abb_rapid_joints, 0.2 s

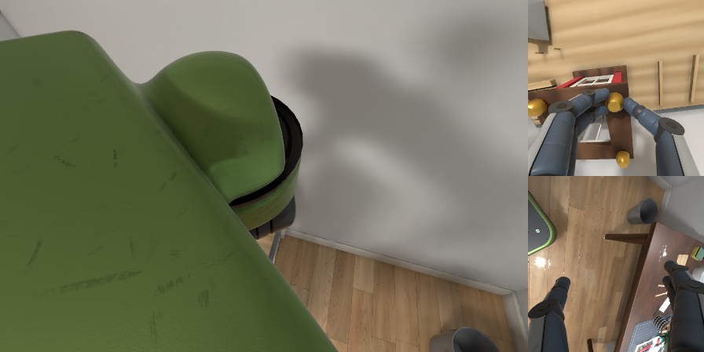R joints 21 -21 111 0 -105 -1, 339 -316 111, 40 -15 -90, 85 -31 43, 126, tips 0 -75 146, 12 74 147, -12 74 147. L joints 91 28 70 -21 -67 -144, 34 824 211, 3 -5 -100, -57 82 -6, 17, tips 0 18 145, 12 -17 146, -12 -16 146. Torso joints 842. Base. Head 68 55. Camera 59 70 998, 22 54 -82, 93 -38 0
T_ROB_R: MoveAbsJ [20.7,-20.7,110.7,0.0,-104.8,-0.6], vmax, fine, tool0;
T_ROB_R: g_MoveTo 126.1;
T_ROB_R: Set_thumb [0.0,-74.9,145.6];
T_ROB_R: Set_index [11.5,73.7,146.7];
T_ROB_R: Set_middle [-11.5,73.7,146.7];
T_ROB_L: MoveAbsJ [91.4,28.1,69.6,-21.2,-67.3,-143.6], vmax, fine, tool0;
T_ROB_L: g_MoveTo 17.2;
T_ROB_L: Set_thumb [0.0,17.5,144.9];
T_ROB_L: Set_index [11.5,-17.2,146.2];
T_ROB_L: Set_middle [-11.5,-16.2,146.3];
Set_torso [842.3];
Set_base [0.0,0.0,0.0];
Set_head [67.7,54.6];

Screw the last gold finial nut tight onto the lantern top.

T_ROB_R: MoveAbsJ [20.6,-20.7,110.7,0.0,-104.8,-0.5], vmax, fine, tool0;
T_ROB_R: Set_index [11.5,73.6,146.8];
T_ROB_R: Set_middle [-11.5,73.6,146.8];
T_ROB_L: MoveAbsJ [91.2,27.7,70.1,-22.2,-66.4,-142.5], vmax, fine, tool0;
T_ROB_L: g_MoveTo 15.5;
T_ROB_L: Set_thumb [0.0,18.5,145.0];
T_ROB_L: Set_index [11.5,-18.2,146.1];
T_ROB_L: Set_middle [-11.5,-17.2,146.3];
Set_base [0.1,-0.1,0.0];
